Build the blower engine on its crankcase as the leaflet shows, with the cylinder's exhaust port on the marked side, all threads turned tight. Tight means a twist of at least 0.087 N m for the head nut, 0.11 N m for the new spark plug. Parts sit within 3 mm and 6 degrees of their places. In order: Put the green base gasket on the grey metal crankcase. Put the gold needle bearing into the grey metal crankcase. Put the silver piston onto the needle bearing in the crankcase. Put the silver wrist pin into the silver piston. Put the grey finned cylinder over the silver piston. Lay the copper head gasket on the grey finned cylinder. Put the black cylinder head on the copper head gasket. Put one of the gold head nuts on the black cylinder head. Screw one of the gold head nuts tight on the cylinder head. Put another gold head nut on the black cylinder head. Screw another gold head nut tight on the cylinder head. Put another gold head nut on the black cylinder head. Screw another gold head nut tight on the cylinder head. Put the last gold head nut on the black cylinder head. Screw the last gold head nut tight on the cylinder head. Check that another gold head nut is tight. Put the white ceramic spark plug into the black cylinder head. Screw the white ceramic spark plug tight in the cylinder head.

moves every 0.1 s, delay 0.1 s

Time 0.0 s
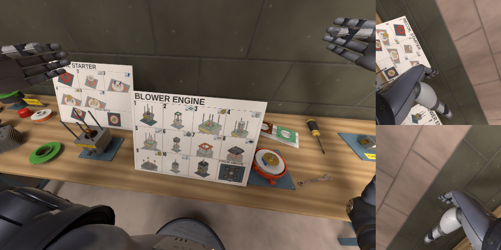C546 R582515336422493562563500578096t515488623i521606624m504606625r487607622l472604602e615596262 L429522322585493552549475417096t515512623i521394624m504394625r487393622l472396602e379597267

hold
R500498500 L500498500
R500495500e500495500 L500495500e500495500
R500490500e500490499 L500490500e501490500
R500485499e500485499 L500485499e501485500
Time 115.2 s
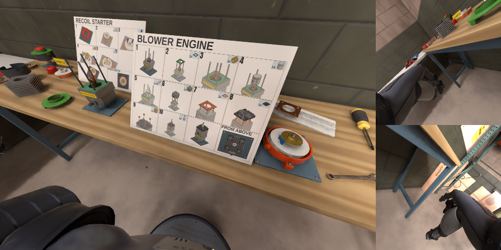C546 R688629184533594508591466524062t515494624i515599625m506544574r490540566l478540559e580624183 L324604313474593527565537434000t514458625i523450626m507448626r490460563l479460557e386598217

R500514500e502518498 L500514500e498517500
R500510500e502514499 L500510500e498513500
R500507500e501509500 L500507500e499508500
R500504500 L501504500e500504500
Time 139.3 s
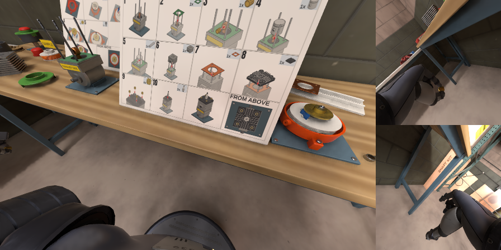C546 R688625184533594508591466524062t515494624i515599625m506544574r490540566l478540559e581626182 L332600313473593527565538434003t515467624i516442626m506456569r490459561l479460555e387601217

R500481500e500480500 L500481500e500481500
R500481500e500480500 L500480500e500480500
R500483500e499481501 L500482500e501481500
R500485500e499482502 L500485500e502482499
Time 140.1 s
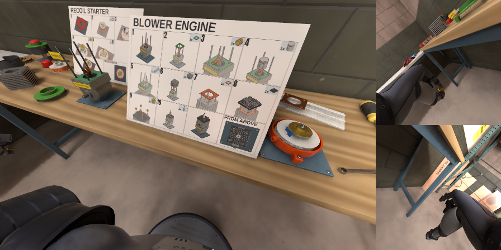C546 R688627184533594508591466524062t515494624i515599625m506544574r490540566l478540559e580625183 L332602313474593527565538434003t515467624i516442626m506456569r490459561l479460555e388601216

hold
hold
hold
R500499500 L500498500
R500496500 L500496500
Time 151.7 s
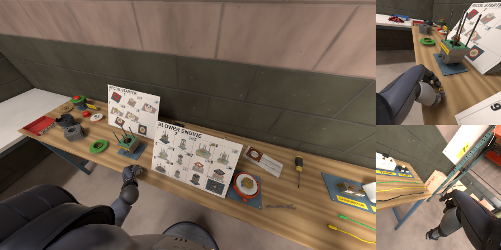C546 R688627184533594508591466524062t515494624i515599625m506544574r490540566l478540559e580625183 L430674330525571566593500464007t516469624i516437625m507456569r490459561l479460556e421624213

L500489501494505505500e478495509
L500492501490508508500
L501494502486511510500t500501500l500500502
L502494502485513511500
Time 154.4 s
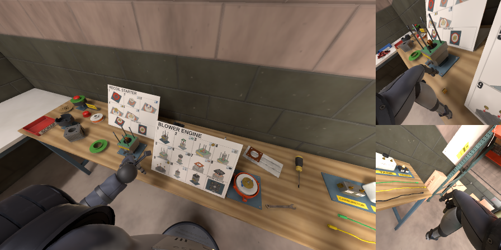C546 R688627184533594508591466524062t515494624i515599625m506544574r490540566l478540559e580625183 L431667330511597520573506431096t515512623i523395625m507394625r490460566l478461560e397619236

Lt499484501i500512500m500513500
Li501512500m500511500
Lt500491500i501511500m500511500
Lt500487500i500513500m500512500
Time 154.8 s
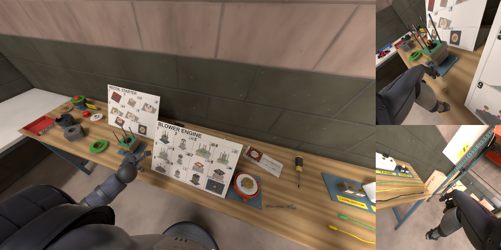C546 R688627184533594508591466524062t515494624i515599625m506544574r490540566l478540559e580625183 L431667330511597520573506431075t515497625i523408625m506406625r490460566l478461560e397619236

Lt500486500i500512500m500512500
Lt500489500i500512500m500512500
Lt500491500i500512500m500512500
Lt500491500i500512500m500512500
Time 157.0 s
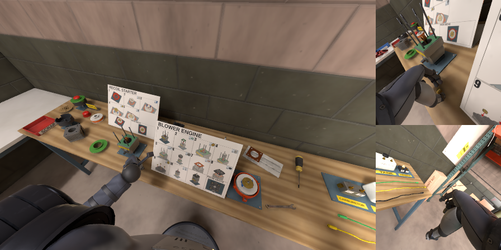C546 R688627184533594508591466524062t515494624i515599625m506544574r490540566l478540559e580625183 L432674333511597520573506431022t515472624i523435625m506435625r490460566l479461560e401622238

hold
hold
Lm500499500
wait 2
Lt500495500i500504500m500505500
hold
Lm500505500
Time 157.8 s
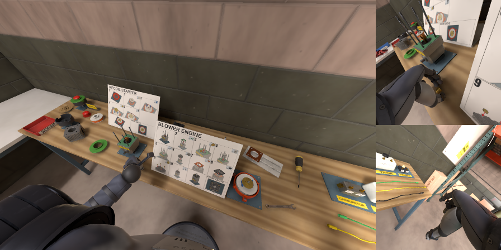C546 R688627184533594509591466524062t515494624i515599625m506544574r490540566l478540559e580625183 L432675333511597520573506431021t515471624i523435625m506435625r490460566l479461560e401622238

Lt500496500i500504500m500505500
L500501500t500496500m500505500
Lt500496500i500504500m500505500
Lt500501500i500504500m499500500
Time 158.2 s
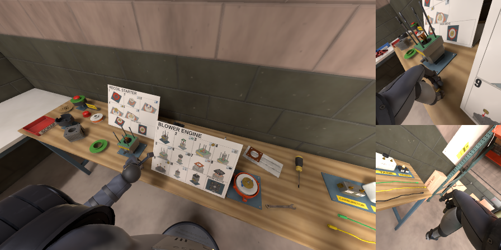C546 R688627184533594509591466524062t515494624i515599625m506544574r490540566l478540559e580625183 L432675333511597520573506431010t515466625i523440625m507440626r490460566l479461560e401622238

Li500504500m500500499
Li500504500
Li500504500
L500501500i500504500
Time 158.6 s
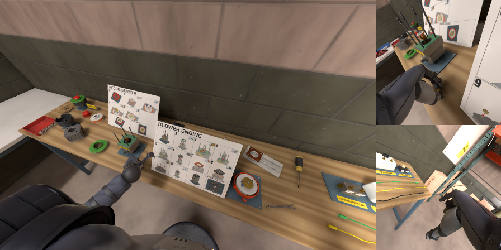C546 R688627184533594508591466524062t515494624i515599625m506544574r490540566l478540559e580625183 L432675333511597520573506431009t515467625i523445625m507440625r490460566l479461560e401622238

Lt500496499i500500499r500500499
Lt500493498i500500499m499502499r500500497l500500498
Ll501500497
Lt500495499m499503499r500500497
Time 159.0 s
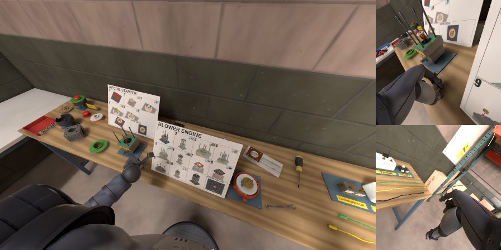C546 R688627184533594509591466524062t515494624i515599625m506544574r490540566l478540559e580625183 L432675333511597520573506431006t515465624i523447624m507440625r490460565l479461559e401622238

Lt500497499i500501500r500500497l501500497
Lr500500497
Lt499497499r500500497l500499498
Lr500499498
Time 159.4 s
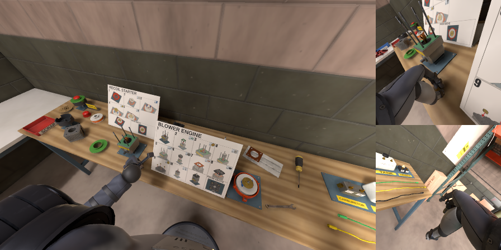C546 R688627184533594508591466524062t515494624i515599625m506544574r490540566l478540559e580625183 L432675333511597520573506431005t516464624i523448624m506440625r490460562l479461556e401622238

hold
Ll500499499
hold
hold
L500490500
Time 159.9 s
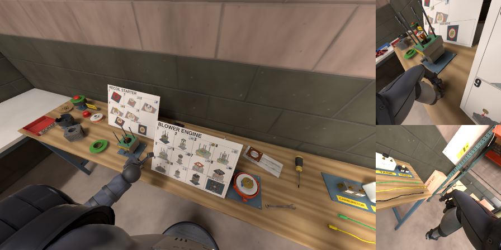C546 R688627184533594508591466524062t515494624i515599625m506544574r490540566l478540559e580625183 L432675333511597520573506431004t515464624i523448624m506440625r490459560l479459554e401622238

L500479500
L500471503500500501500t499498499i500499500e493495507
L500467506501499502500t499498500e494497512
L500460512502497504500e500503519
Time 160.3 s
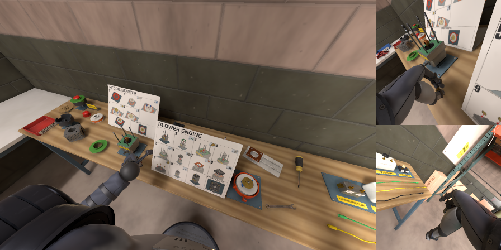C546 R688627184533594508591466524062t515494624i515599625m506544574r490540566l478540559e580625183 L432667333510597520573506431005t515464624i523448624m506440625r490459560l479459554e399621239

L501454518502496506500l500500501e506507529
L501449522502495506500r500500501e508507537
L499448524503494505500e509505543
L496449525502495505500
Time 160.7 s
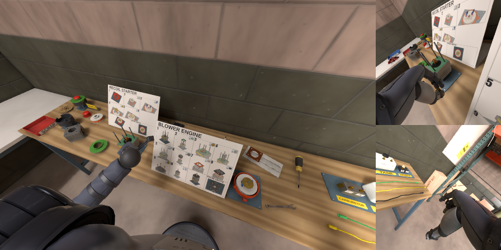C546 R688627184533594508591466524062t515494624i515599625m506544574r490540566l478540559e580625183 L432647340502597523576514436006t515465624i523447624m506441625r490459560l478459554e400623251

L491451527501495504500
L482456530501495504500
L473464532501495504500e496486536
L468474532500495503500e492484528
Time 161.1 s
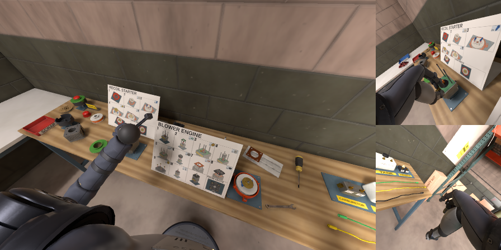C546 R688627184533594508591466524062t515494624i515599625m506544574r490540566l478540559e580625183 L427626352493596525579521443006t515465624i523447624m506441625r490459561l478459555e403622270

L466483530500496503500e492485520
L474494523500497503500
L484503514
L492510507
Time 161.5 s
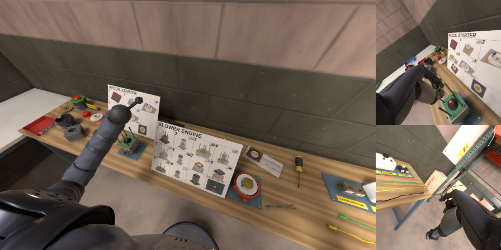C546 R688627184533594508591466524062t515494624i515599625m506544574r490540566l478540559e580625183 L414618364488596524582524448006t515465624i523447624m506441625r490459561l478459555e401616280

L497513503
L499510500
hold
hold
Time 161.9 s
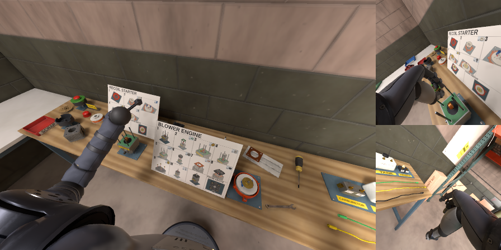C546 R688627184533594508591466524062t515494624i515599625m506544574r490540566l478540559e580625183 L411622366487596524582524448006t515465624i523447624m506441625r490459561l478459555e400617278

hold
hold
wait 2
L500512500502499500500
L500524499504499500500
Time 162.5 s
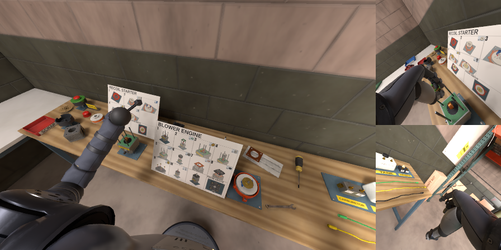C546 R688627184533594508591466524062t515494624i515599625m506544574r490540566l478540559e580625183 L411623366487596525582525448006t515465624i523447624m506441625r490459561l478459555e400617278

L500533498505499499500e500509478
L500536499506500499500
L500531500506500499500
L501522502505500499500
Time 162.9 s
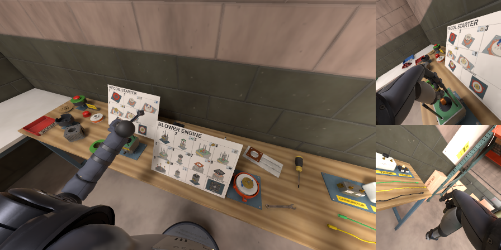C546 R688627184533594509591466524062t515494624i515599625m506544574r490540566l478540559e580625183 L411637366488594532583528451006t515465624i523447624m506441625r490459561l478459555e401620270

L502516504503500500500
L502513504
L501511503
L500510501
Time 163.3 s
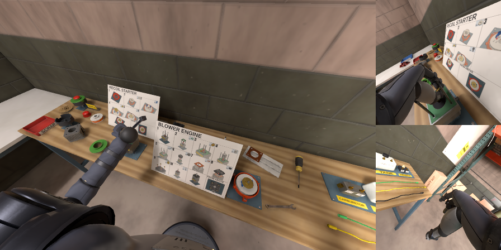C546 R688627184533594508591466524062t515494624i515599625m506544574r490540566l478540559e580625183 L412644368488593536583529452006t515465624i523447624m506441625r490459561l478459555e403623267

L500508500498501500500
L500506501495501501500
L500505501494500501500
L500504501495500500500
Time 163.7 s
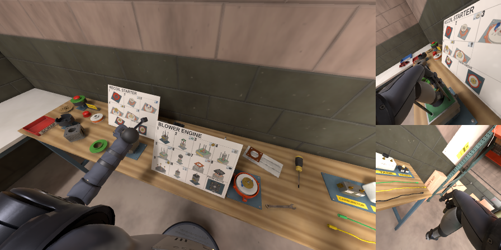C546 R688627184533594509591466524062t515494624i515599625m506544574r490540566l478540559e580625183 L412648368487594532582528450005t515465625i523447624m506441625r490459561l478459555e404623267

L500503500496500500500t499496498i500501500
L499501499497500501500e498497505
L499501498497499501500
L499501498496499501500
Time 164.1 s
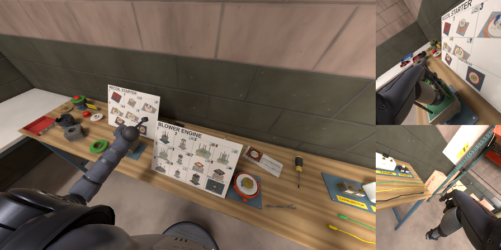C546 R688627184533594509591466524062t515494624i515599625m506544574r490540566l478540559e580625183 L411649368487596526582526449004t515464624i523448624m506441625r490459561l478459555e404623269

L499501498496500500500
L499500498497499500500t499498500
L498500497497499501500
L498501498496499501500
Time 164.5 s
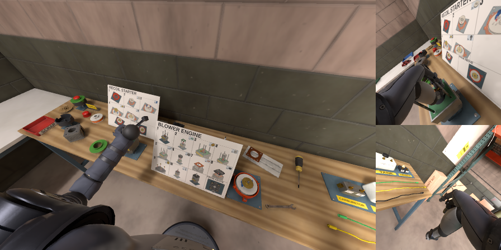C546 R688627184533594508591466524062t515494624i515599625m506544574r490540566l478540559e580625183 L411649367486597522583523449004t515464624i523448624m506441625r490459561l478459555e404622271

L499501499t498496499m501504499r499500499
L500501499499500500500t498495499l501500499
Li500501500r500499498l500500498
Lt499494498m499505498r500499498
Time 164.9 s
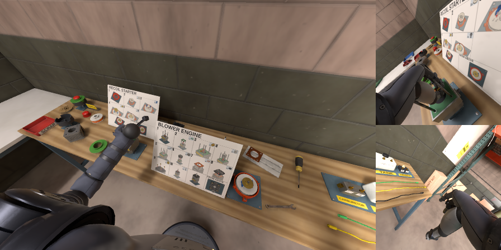C546 R688627184533594508591466524062t515494624i515599625m506544574r490540566l478540559e580625183 L411649366485597518583522448004t515464624i523448624m507440625r490459560l479459554e404622272

Lm499506498r500499498l500499498
Lt499493498i499502500r500499498l500499498
Li499502499m500507497r500499498
Lt498494498
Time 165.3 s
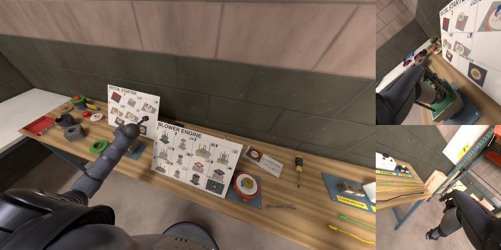C546 R687627184533594508591466524062t515494624i515599625m506544574r490540566l478540559e580625183 L411649366485597518583522448003t515463624i523449625m507440625r490458557l478458552e404622272

hold
L499501500500501500500
hold
L500500501501502500500
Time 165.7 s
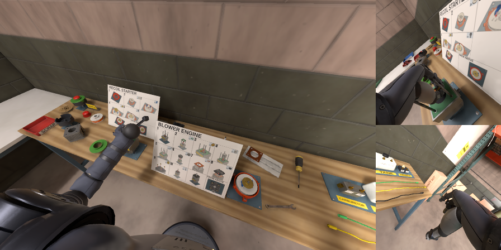C546 R688627184533594508591466524062t515494624i515599625m506544574r490540566l478540559e580625183 L411649366485597518582522448003t515463624i523450624m507441625r490457556l478458551e404622272

L500499501502503499500
L500499501502504499500
L500500500501504500500t499494499i500499501m499506498
R500500499 L500500500501504500500t499497499i501498501m499505498r500500501l501500501
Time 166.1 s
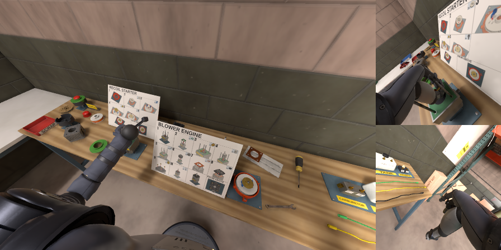C546 R688627184533594509591466524062t515494624i515599625m506544574r490540566l478540559e580625183 L411649367487597521580523444003t515463624i523450624m507441625r490457556l478458551e403621270

L501499500501504500500m499504499r500501502l501501502
L500499500501503500500t499497499r500501503
Ll500501502
hold
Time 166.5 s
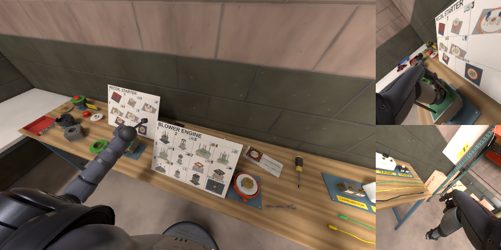C546 R688627183533594509591466524062t515494624i515599625m506544574r490540566l478540559e580625183 L411649367488597523577524441005t514464624i524448625m506441625r490458559l479459553e401621268

hold
R500500501
hold
hold
hold
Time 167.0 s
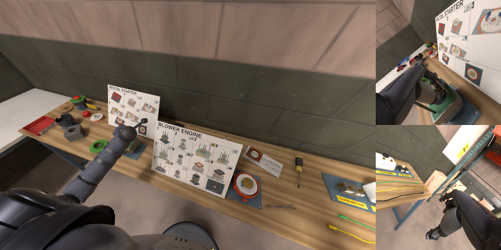C546 R688627184533594508591466524062t515494624i515599625m506544574r490540566l478540559e580625183 L411649367488597523577524441005t514464624i524448625m506441625r490458560l478459554e401621268

L499500500500501500500
L499500500500502500500
L499500499
L499500499
L499500499
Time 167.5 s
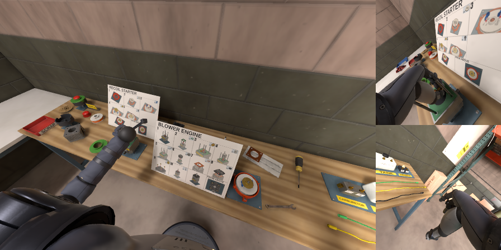C546 R688627184533594508591466524062t515494624i515599625m506544574r490540566l478540559e580625183 L411649367488597523576524439005t515464624i524448625m506441625r490458560l478459554e400620268

L499500499
L499500498
L499500498
L499500498
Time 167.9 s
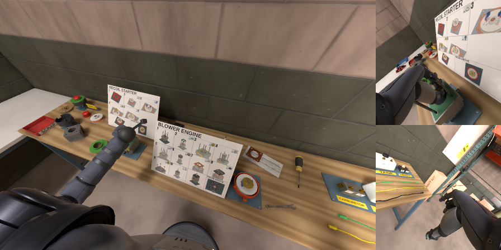C546 R687627184533594508591466524062t515494624i515599625m506544574r490540566l478540559e580625183 L411649366488597523576524439004t516464624i524448625m506441625r490458560l478459554e400620267

L499500497t498495499i499501500m500504498
Lt498495498m500505497
Lt497494498i499502499r500500499l501500499
Li500502499m500506497r500499498
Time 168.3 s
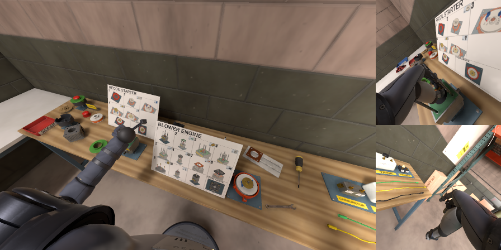C546 R687627184533594508591466524062t515494624i515599625m506544574r490540566l478540559e580625183 L411649366488597523576524439003t517463624i523448625m506441625r490458560l478459554e400620267

Lt496494498l500499498
Lr500499498
Ll500499498
hold
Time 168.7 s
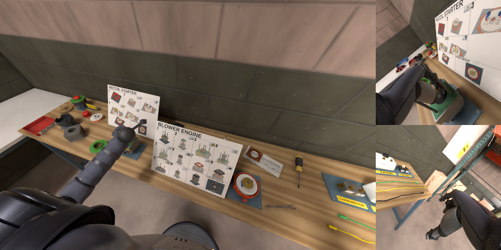C546 R687627184533594508591466524062t515494624i515599625m506544574r490540566l478540559e580625183 L411649366488597523576524439003t517463624i523449624m507441625r490457557l478459552e400620267

hold
L500500500
L500500501500499500500
L501500502500498500500
L501500503500497500500
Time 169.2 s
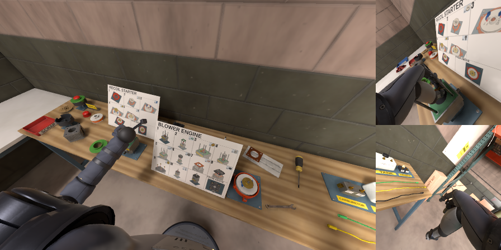C546 R688627184533594508591466524062t515494624i515599625m506544574r490540566l478540559e580625183 L411649366488597523576524440003t516463624i523449624m507441625r490457557l478458551e400620267

L500499502500497500500
L501498501501498500500t498495498m499505498r499500499
R500500499 L501495501503497499500t499497499i500499500m499504499r499500500l500500501
L500491500504496499500r500501502l500501502
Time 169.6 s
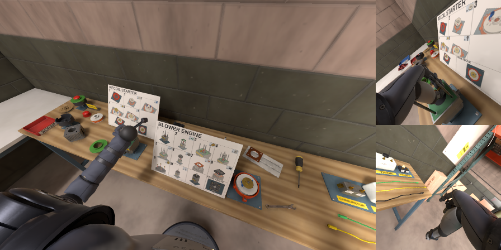C546 R688627184533594508591466524062t515494624i515599625m506544574r490540566l478540559e580625183 L411649367487596523579524443003t515464624i523450624m507441625r490457557l478458551e402621269

L500485499505496499500r500501503l501501503e498499501
L500479498504497499500t499497499
L500472499503499499500
L500466499
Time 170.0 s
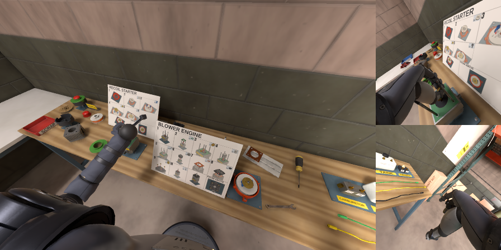C546 R688627183533594509591466524062t515494624i515599625m506544574r490540566l478540559e580625183 L411642367487595529582526449004t515464624i523449624m506441625r490458559l479459554e402621269

L499461499
R500500501 L500460498e495490515
L508467491497501500500
L516478482495503500500
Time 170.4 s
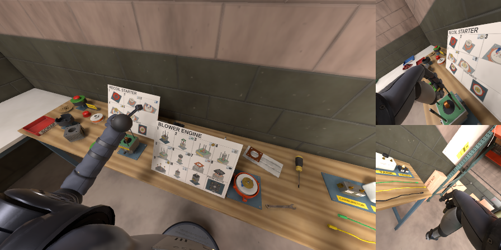C546 R688627184533594508591466524062t515494624i515599625m506544574r490540566l478540559e580625183 L411626366488595530582527450004t514464624i523449624m506442625r490458560l479459554e400618274

L526494472493504501500
L532508464491505500500
L529522463490506500500t500494499m500504498e503508484
L522534465490507500500i500501500r500500499e499507477
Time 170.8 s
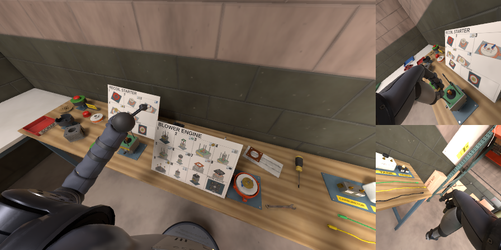C546 R688627184533594508591466524062t515494624i515599625m506544574r490540566l478540559e580625183 L422622354489597521579521443004t514464624i523449624m506442625r490458560l479459554e402619275

L515544470489507499500l500500499e498507472
L509549474488506498500t499497499i500500501m500503499e498506472
L505551477486506498500r500500501l500500501e498503476
L504551480485506499500i500499500e499503481
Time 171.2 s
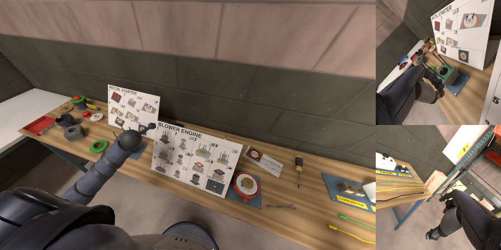C546 R688627184533594509591466524062t515494624i515599625m506544574r490540566l478540559e580625183 L429640340491599506573511432003t515464625i523449625m506441625r490458559l478459553e401622263

L503547483485505499500e501502487
L502542486487504498500e502502492
L501534491491502498500
L500526494495501499500t499495499i500501500m500504498
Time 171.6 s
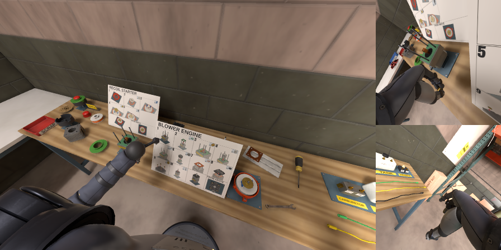C546 R688627184533594508591466524062t515494624i515599625m506544574r490540566l478540559e580625183 L431661332493599485567493426004t515464624i523448625m506441625r490458560l478459555e401623257

L500521497497501500500t499496499r500500499l501500499
L500518499t499497499i500501500l501500500
L500510501r500501500
Li500499500
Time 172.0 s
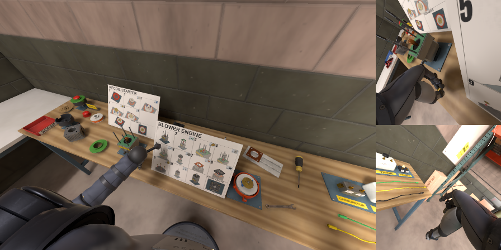C546 R688627184533594509591466524062t515494624i515599625m506544574r490540566l478540559e580625183 L431671330494598480566489426004t515464625i523449625m506442625r490458560l479459554e403624255

L500500500
hold
hold
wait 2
L499500499504499498500
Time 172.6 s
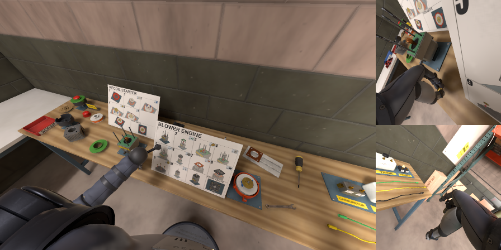C546 R688627184533594508591466524062t515494624i515599625m506544574r490540566l478540559e580625183 L431672330494598480566489426004t515465625i523448625m506442625r490459560l479459554e403624255

L499501499508497497500
L499501498511496495500
L499501497512496494500
L499502497511497495500
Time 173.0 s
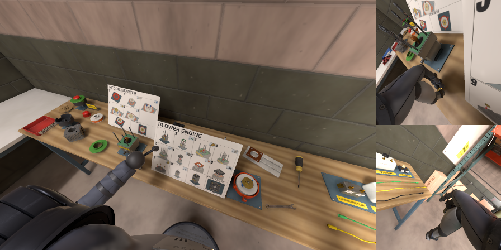C546 R688627184533594508591466524062t515494624i515599625m506544574r490540566l478540559e580625183 L431672330500600492569494428004t515465625i523448625m506442625r490459560l479459554e402624250

L500502498509497496500
L500503499505498498500
L500504500502499499500
L500504500501500500500e498499500
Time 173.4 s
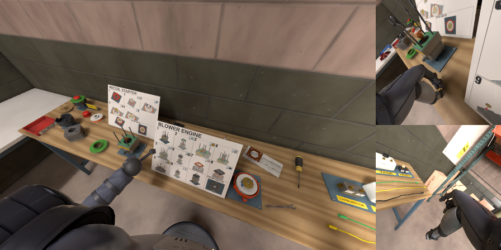C546 R688627184533594509591466524062t515494624i515599625m506544574r490540566l478540559e580625183 L431673330505600503571499430004t515465625i523448625m506442625r490459560l479459554e402623242

L500504500
hold
hold
hold
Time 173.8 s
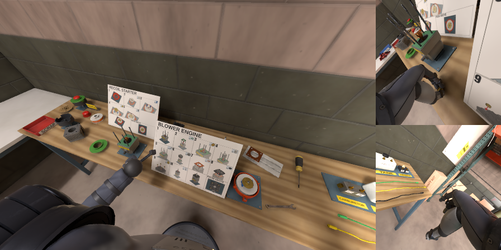C546 R688627184533594509591466524062t515494624i515599625m506544574r490540566l478540559e580625183 L431674330505600504571499430004t515465625i523448625m506442625r490459560l479459554e402623242

hold
Lt500497499m500502499
Lt500499500m500501500
Lt500501500i500499500m500499500
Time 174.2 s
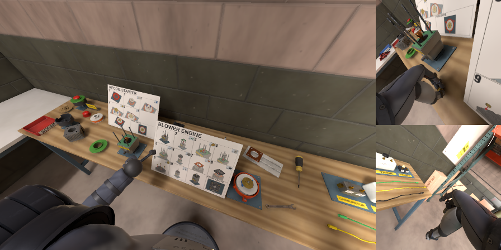C546 R688627184533594508591466524062t515494624i515599625m506544574r490540566l478540559e580625183 L431674330505600504571499430005t515465624i523448625m507441625r490459560l479459554e401623242

Lt500502500i500498500m500498500
Lt500504500i500496500m500497500
Lt500505500i500495500m500496500
Lt500505500i500490501m500495500r500500502l500500502
